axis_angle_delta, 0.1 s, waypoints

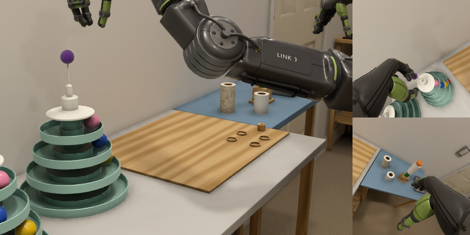R 477 -316 294, 0 0 -100, 100 0 0, 96, tips 15 -12 123, 21 106 124, 4 106 125, -13 107 122, -28 104 102. L 471 558 402, -1 -1 -100, -95 -30 1, 25, tips 15 -27 124, 24 -66 126, 6 -67 125, -10 -40 66, -22 -39 59. Base. Camera -483 1141 543, 73 -62 -30, -65 -76 1

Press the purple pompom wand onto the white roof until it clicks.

right position: 0.0 0.0 0.0; rotation: 0.59 -0.80 -0.11 0.1
left position: 3.2 2.4 -1.3; rotation: 0.80 -0.06 -0.60 0.5; gripper: 1.4; thumb: 0.0 -0.5 0.0; index: 0.0 0.8 0.0; middle: 0.0 0.7 0.0; ring: 0.0 0.0 0.0; little: 0.0 0.0 0.0
base: 0.0 0.0 0.0
